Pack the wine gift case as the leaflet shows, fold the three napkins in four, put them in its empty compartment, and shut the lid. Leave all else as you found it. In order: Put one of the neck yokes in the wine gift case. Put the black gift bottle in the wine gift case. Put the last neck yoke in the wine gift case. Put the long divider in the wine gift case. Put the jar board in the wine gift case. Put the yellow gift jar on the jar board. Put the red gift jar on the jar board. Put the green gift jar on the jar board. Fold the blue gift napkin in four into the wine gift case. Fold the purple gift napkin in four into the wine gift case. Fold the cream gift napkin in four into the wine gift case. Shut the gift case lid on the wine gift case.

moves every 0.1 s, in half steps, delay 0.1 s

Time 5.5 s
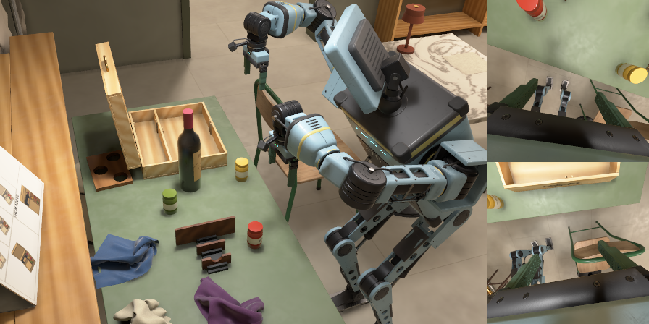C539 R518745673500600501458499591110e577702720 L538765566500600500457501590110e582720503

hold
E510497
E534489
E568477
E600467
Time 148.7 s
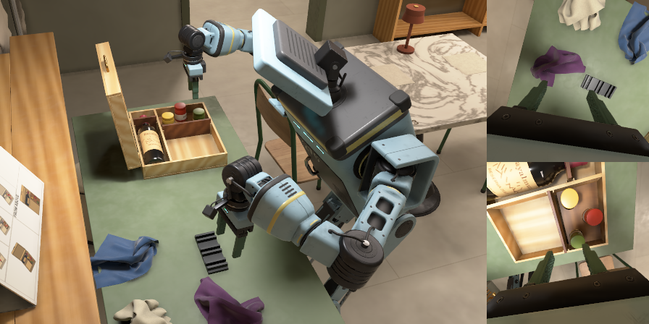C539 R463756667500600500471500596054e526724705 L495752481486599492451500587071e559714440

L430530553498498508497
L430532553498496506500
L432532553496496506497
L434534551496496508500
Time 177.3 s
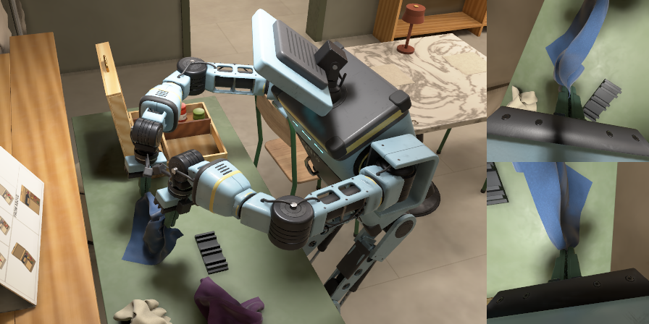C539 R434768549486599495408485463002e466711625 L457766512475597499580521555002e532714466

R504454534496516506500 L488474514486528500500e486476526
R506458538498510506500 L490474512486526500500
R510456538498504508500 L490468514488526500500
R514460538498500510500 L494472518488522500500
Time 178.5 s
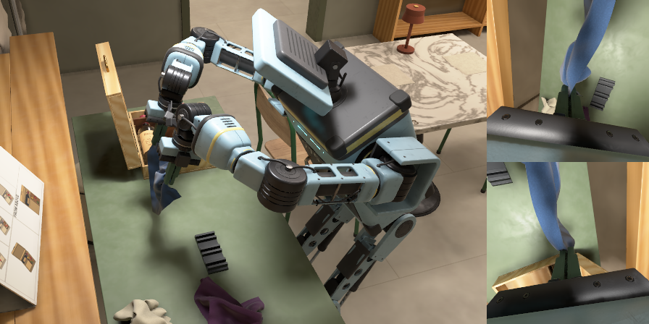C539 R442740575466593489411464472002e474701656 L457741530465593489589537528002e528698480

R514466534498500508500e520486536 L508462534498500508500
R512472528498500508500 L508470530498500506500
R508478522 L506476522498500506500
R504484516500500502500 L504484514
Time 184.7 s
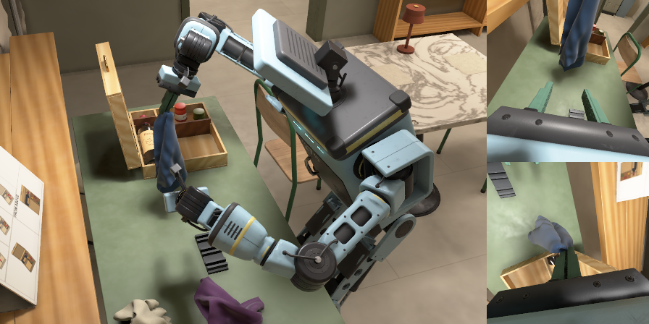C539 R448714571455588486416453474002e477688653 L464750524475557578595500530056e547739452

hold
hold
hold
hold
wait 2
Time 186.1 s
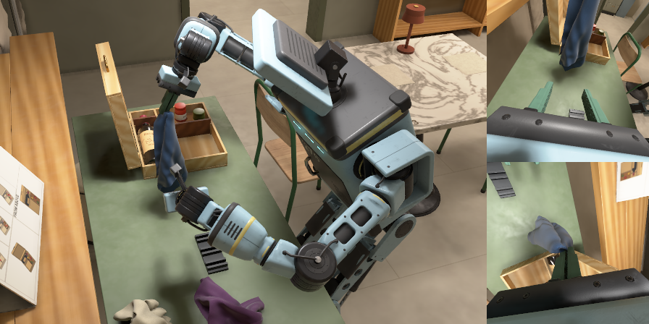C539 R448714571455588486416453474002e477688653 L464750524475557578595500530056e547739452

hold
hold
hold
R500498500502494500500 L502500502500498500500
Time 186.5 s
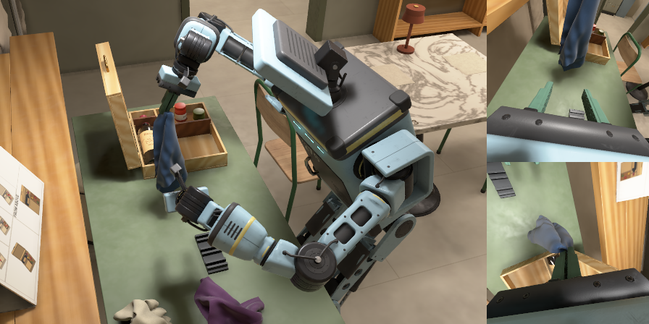C539 R448714571455588486416453474002e477688653 L464750524475557578595500530056e547739452

R498498498506488500500 L504500504500496500497
R498498498508482502500 L506502506500494500500
R500498498510478502500 L506504508500492500500
R500496498512476502500 L508504510500492500500
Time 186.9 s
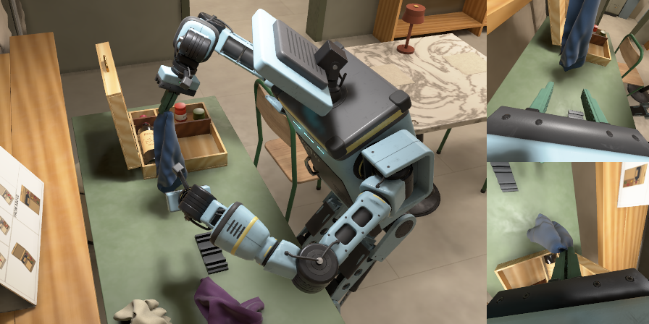C539 R448714571456589485420454461002e477689652 L465751525472557577594500534053e548739450

R498496498512474502500 L508502510502492502500
R498496496510474502500 L506502510502490502500
R500498496510474502500 L506504508500490500497e510494490
R500498498512474504500 L508504508500490500500
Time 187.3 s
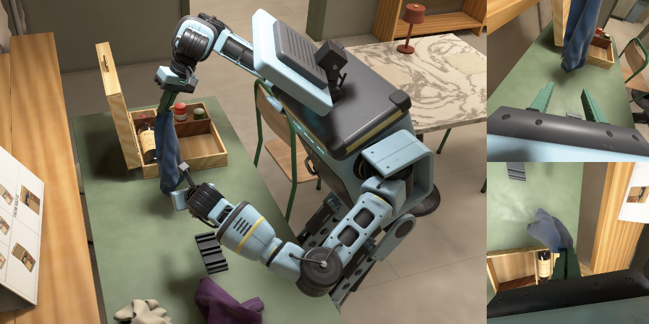C539 R448713570458589485431458442002e476689651 L467751527466556575591500541050e551739448

R498496498512474504500 L508502510500490500500
R498496498512474502500e502492496 L508502510502492500500
R498496498512474502500 L506502508502492500500
R500496498512474502500 L508504510500490500500
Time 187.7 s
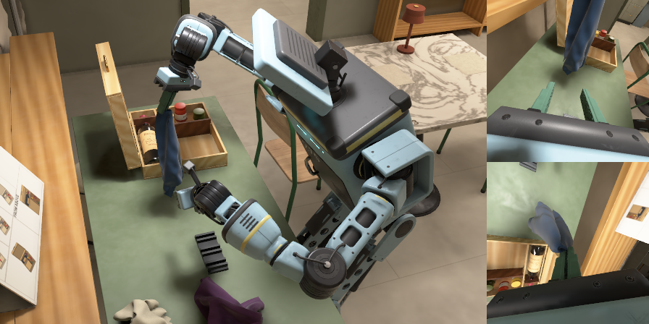C539 R448712570459590485445463425002e476688651 L469752529461556573588500547050e553739447

R500496498512474502500 L508502510500490500497
R498496498512474502500 L508502510502490502500
R498498498512474502500 L508502510502492502500
R500498498512474504500 L508502508500492500500
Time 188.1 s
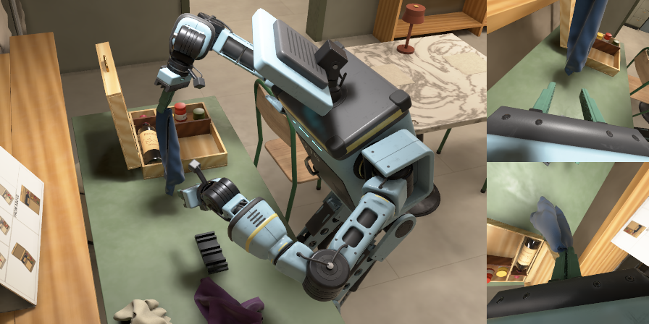C539 R447711569461591486461470413002e476688649 L470752532455555571585500553047e554739446

R500496498510474504500 L508502508500490500500
R498496498510474502500 L508504510500490500500
R498498498512474502500 L508502510502490500496
R498498498512474502500 L506502510502490500500
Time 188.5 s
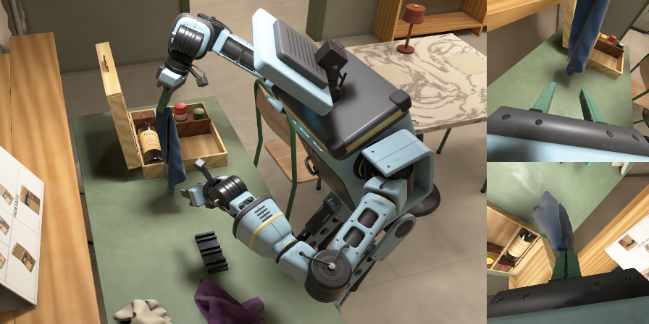C539 R447711569462591486481477405002e475688648 L472753534450554567580500560043e555738445

R500496498512476502500e502492494 L506504508500492500500
R500496498512476502500 L508502510500492502500e502494496
R500496498512474502500 L508502510502490502500
R498496498512474502500 L508502508502490500500
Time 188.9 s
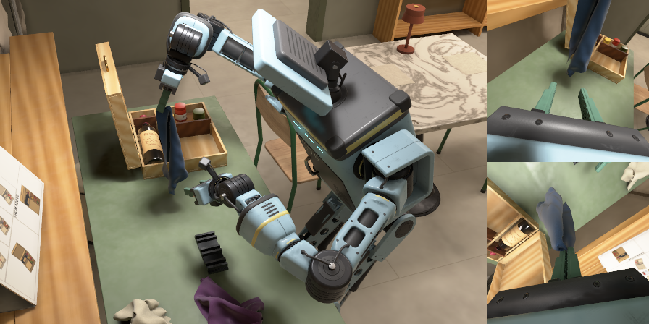C539 R447710569464592488500487401002e476687647 L474753536445553564576500565043e555738444

R498496498510474504500 L508504508500492500497
R498498498510476504500 L506502508500492500500
R498498500508482502500 L506500508502492500500
R500498500506486500500 L504500504
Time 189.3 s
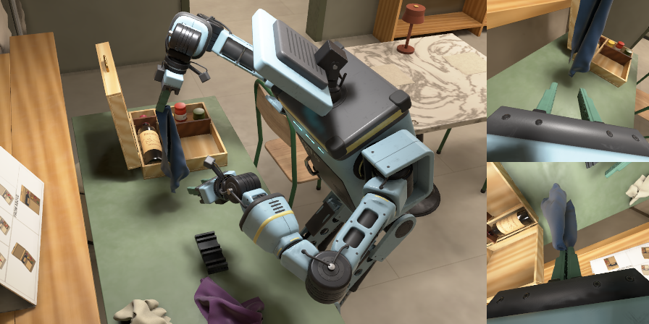C539 R447709568464593488517494402002e475687646 L475754538441553561571500570040e555739445

R500498500504490500500 L504502502500496500500
L502502502
hold
hold
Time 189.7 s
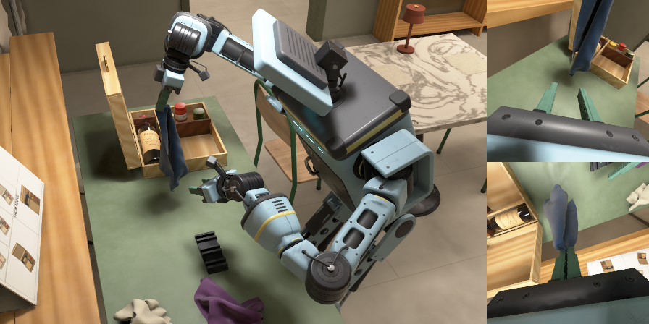C539 R447709568464593488522496402002e475687646 L476754538440553560570500571040e555740445

hold
L492500506
L484500514500498502497
R500500500 L474500520
L468500524502496500500
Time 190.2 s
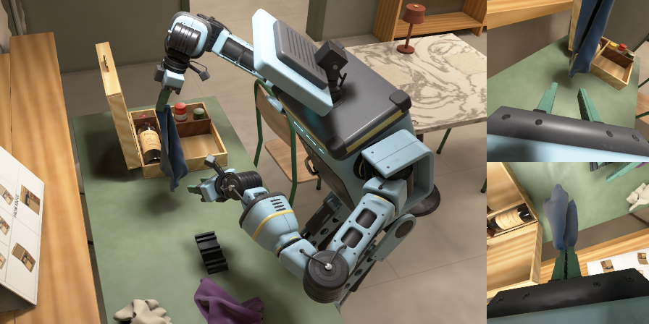C539 R447709568464593488522496402002e475687646 L473754540439552559570500572037e552741448

L466498526502496502497
L466500528502496502495
L464500528502496502500
L464500528502496502500
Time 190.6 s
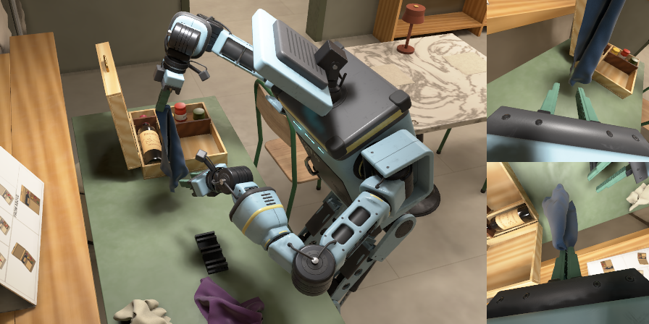C539 R447709568464593488522496402002e475687646 L466754546437551558568500574032e545742454

L468498524500496502500
L474498520500496500500e478494522
L480498516
L488500512502498502497
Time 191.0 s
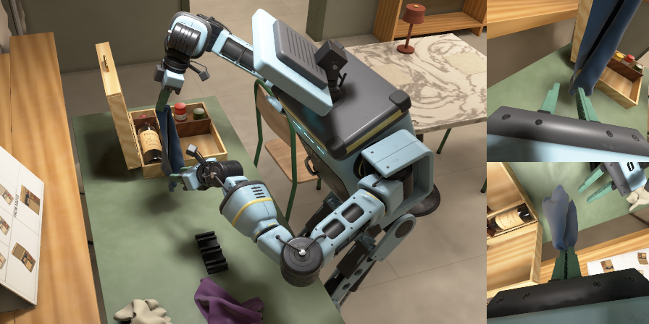C539 R447709568464593488522496402002e475687646 L459754551435551557566500575032e540741460

L494500504
L498500502500500500500
hold
L500500500
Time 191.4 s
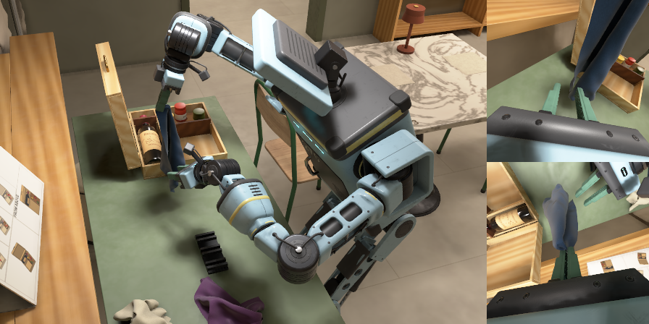C539 R447709568464593488522496402002e475687646 L458754552434550557565500576029e540742461

hold
R500500500502498500500
hold
R500500500500500500500
hold
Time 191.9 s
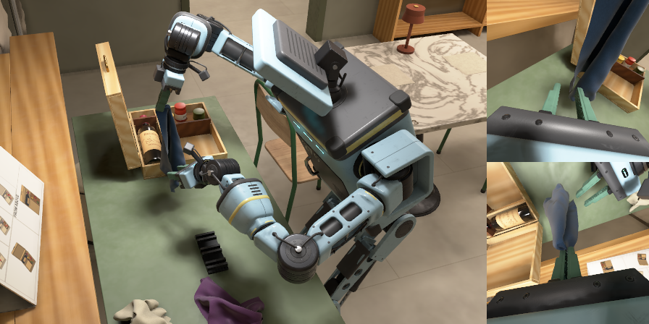C539 R447709568464593489522497403002e475687645 L458754552434550557565500576029e540742461

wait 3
L496504504
L492506508
L488510510
L484512512
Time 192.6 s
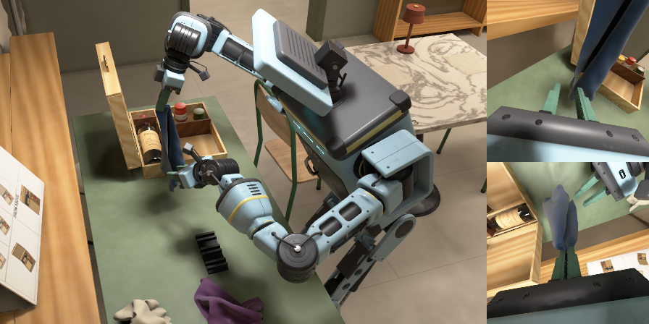C539 R447709568464593489522497403002e475687645 L457755553434550557565500576029e539742462

L484514516
L484514516
L486512514
L488508512
